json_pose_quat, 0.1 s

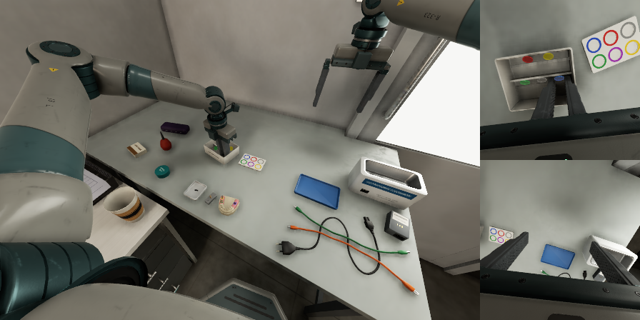R 725 -127 1059, 0 0 -100, 0 -100 0, 128. L 609 251 824, 9 -4 -99, -38 -92 0, 20. Camera 134 26 1319, 67 22 -71, 31 -95 0
{"right": {"position": [0.725, -0.127, 1.059], "rotation": [0.001, 1.000, 0.000, -0.001], "gripper": 0.128}, "left": {"position": [0.609, 0.251, 0.824], "rotation": [0.011, 0.979, -0.195, 0.051], "gripper": 0.020}}

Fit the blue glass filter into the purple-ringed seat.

{"left": {"position": [0.606, 0.252, 0.848], "gripper": 0.018}}
